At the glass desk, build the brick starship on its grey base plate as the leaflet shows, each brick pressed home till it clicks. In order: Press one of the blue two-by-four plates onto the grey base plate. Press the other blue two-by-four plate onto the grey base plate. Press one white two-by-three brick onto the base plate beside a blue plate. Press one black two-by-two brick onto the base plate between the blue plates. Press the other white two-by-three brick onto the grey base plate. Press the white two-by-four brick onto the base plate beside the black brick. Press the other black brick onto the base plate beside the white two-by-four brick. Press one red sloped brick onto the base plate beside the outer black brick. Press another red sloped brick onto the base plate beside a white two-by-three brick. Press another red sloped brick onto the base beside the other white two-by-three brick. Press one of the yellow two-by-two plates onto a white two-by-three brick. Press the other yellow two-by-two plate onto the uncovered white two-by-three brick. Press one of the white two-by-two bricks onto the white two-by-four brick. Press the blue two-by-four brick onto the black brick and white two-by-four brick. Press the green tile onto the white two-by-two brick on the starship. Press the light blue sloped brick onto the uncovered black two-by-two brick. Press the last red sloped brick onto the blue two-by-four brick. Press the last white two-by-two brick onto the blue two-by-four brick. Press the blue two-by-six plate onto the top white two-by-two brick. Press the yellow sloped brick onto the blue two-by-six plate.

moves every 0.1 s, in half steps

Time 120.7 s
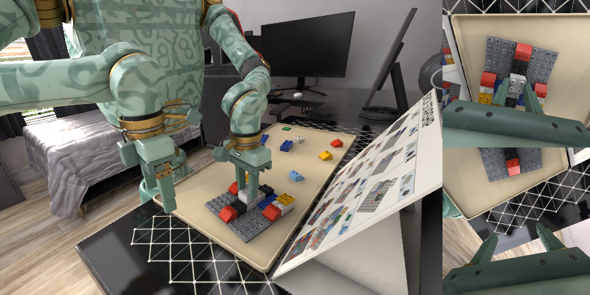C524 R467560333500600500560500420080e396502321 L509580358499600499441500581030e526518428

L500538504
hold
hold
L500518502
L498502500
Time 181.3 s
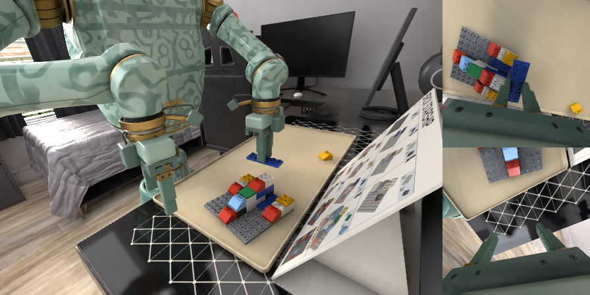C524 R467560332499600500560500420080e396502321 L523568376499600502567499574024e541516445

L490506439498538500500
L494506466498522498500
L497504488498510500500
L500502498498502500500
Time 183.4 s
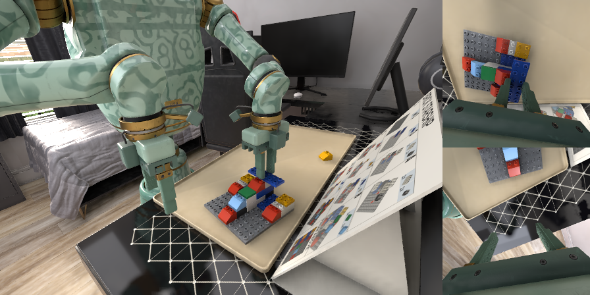C524 R467560332499600500560500420080e396502321 L522573367499600501581500559024e536517437

L500528502
L500530502
hold
hold
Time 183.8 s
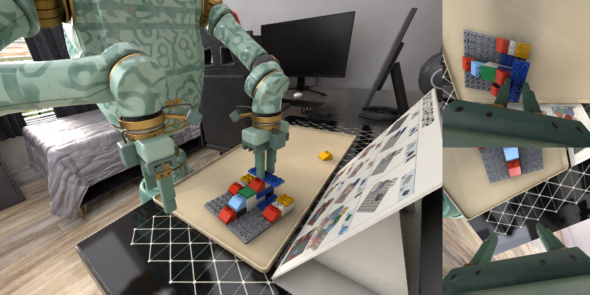C524 R467560332500600500560500420080e396502321 L522573367500600500581500559024e536517437

L500516502
L500504502500500500511
L500500500
L500498500
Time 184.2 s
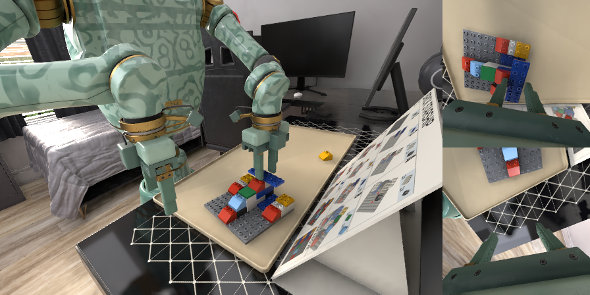C524 R467561332499600500560500420080e396502321 L522573367500600501581500559035e536517438

hold
L500494502500498500500
L508488507500494500500
L521480517500490500500
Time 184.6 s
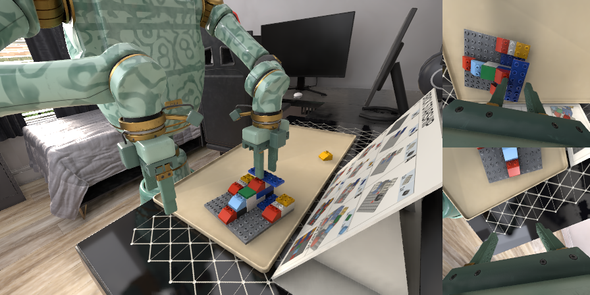C524 R467560332499600500560500420080e396502321 L522572368500600501579500561035e537517438

L540478532500480500500
L557480546500472500512
L572488558500464500500
L582498565500460500500
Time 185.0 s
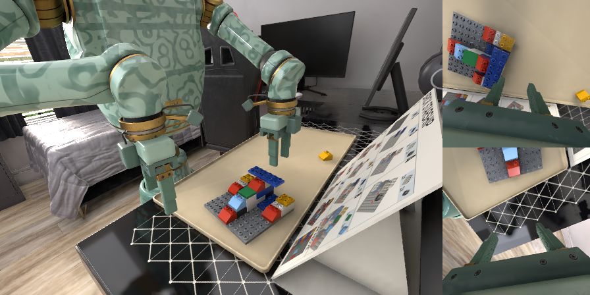C524 R467560332499600500560500420080e396502321 L534568377500600500566500575047e545514448

L584508567500458500500e527498572
L585514569500458500500e518498569
L585518569500458500500
L585520569500460500500
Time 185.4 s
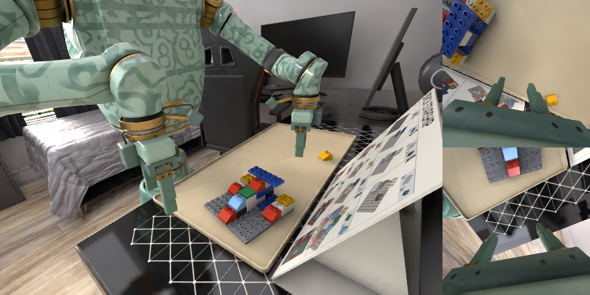C524 R467560332499600500560500420080e396502321 L553570391499600500538500592047e550513464

L585524569500460500500
L584524567500458500500
L584524565500458500500
L578520561500462498500
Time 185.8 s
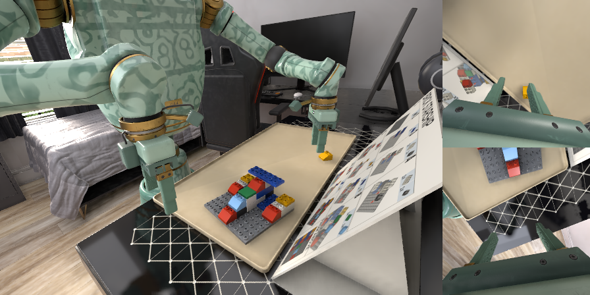C524 R467560332499600500560500420080e396502321 L572576406499600500508501600047e552511475

L563518552500470498500
L547516539500476500500
L527510522500486500500
L511504509
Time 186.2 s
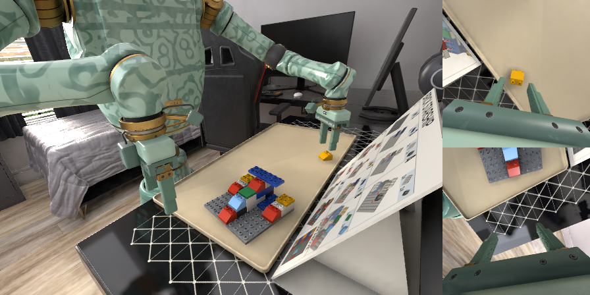C524 R467560332499600500560500420080e396502321 L583579414499600499489501599047e552510478

hold
L500500500
hold
L500498500500498500500
hold
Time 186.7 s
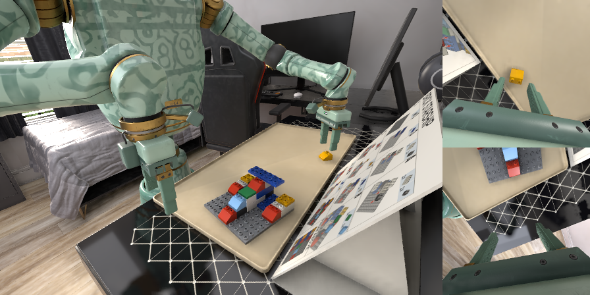C524 R467560332499600500560500420080e396502321 L583580415499600499489500599047e552510478

hold
L498500500
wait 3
L500512500
L500526500
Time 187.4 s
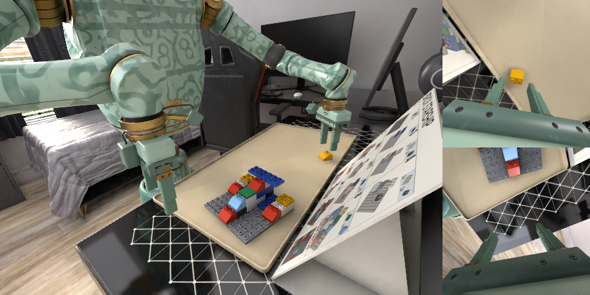C524 R467560332499600500560500420080e396502321 L583581415499600499488501599047e552510478

L500534502
L500532502
L500522500
L500512500500502498460
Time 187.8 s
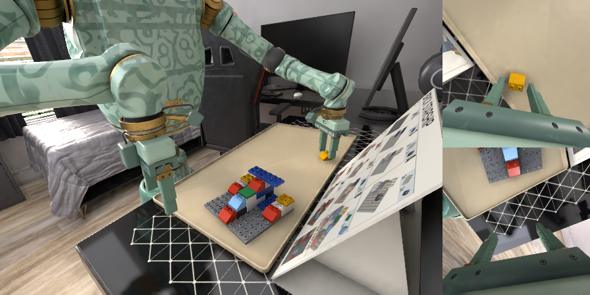C524 R467560332499600500560500420080e396502321 L583587415499600499488500599047e551512476

L498504500500502498460
L498500500500500500461
hold
hold
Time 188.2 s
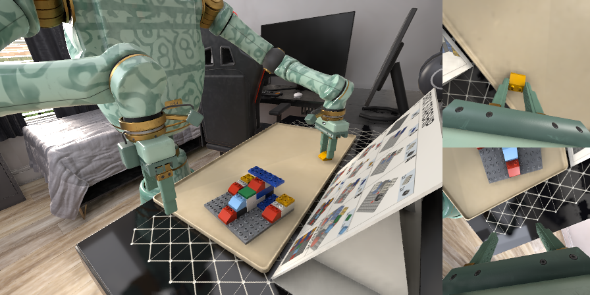C524 R467560332499600500560500420080e396502321 L583588415499600500489500599030e550513476

hold
hold
L498480500
L494462496500498500500
L485456489500496500500
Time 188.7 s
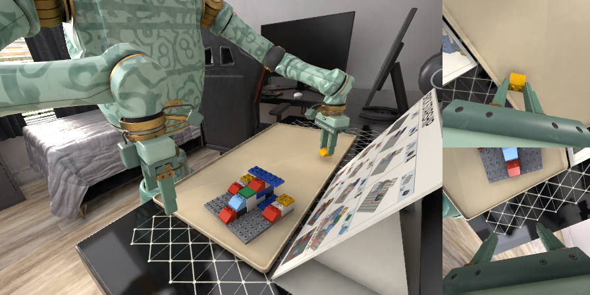C524 R467560332499600500560500420080e396502321 L582583414500600499488501599030e551511477

L471458478500494500500
L454460465500488500500
L437462452500484502500
L424466441500482502500
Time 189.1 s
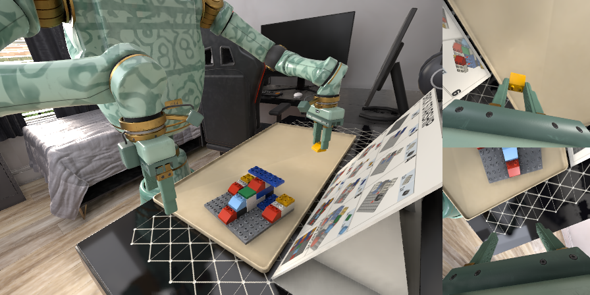C524 R467560332499600500560500420080e396502321 L571574405499600499478501598030e552510476

L418468433500480500500
L414470433500478500500
L414472433500478502500
L414476433500480502500
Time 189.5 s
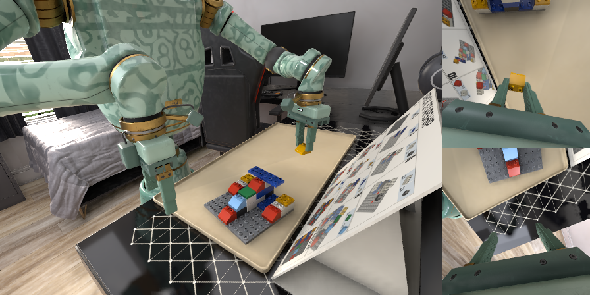C524 R467560332499600500560500420080e396502321 L552568391499600499463500593030e551512465

L414478433500480500500e480512433
L414482433500478500500e473512430
L416486435500478500500
L422490439500480502500
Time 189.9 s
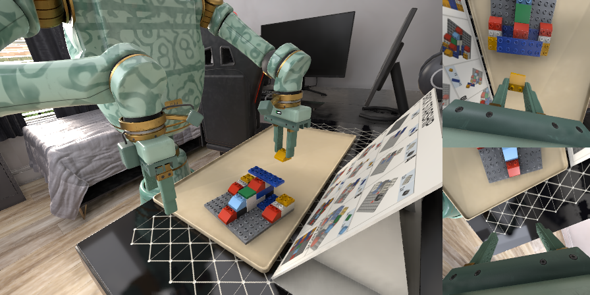C524 R467560332499600500560500420080e396502321 L534565376499600500449500586030e546514450

L428496444500482502500
L443506458498486500500
L460510470498490500500
L477510483500494500500
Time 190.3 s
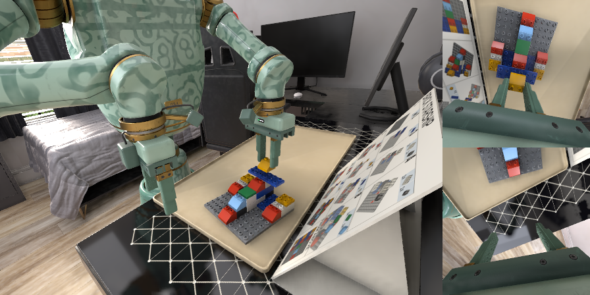C524 R467560332499600500560500420080e396502321 L522566368498600500441499581030e539515439

L492506493
L498502498
hold
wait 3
L500506502
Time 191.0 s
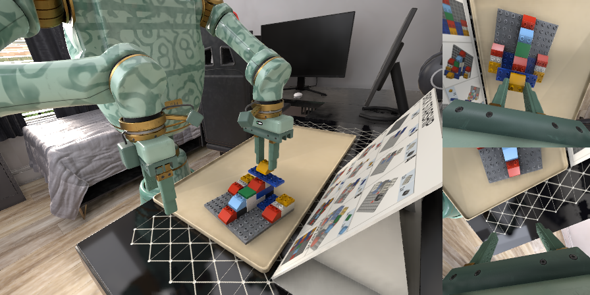C524 R467560332499600500560500420080e396502321 L522567367499600500441499580030e538515438

L500512502
L500514502
L500510502
L500506502
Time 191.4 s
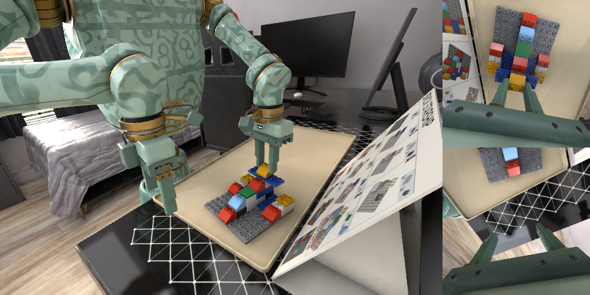C524 R467560332499600500560500420080e396502321 L522569368499600500441499580030e538516438

L502502504
L500502504
L496502500
L498500498
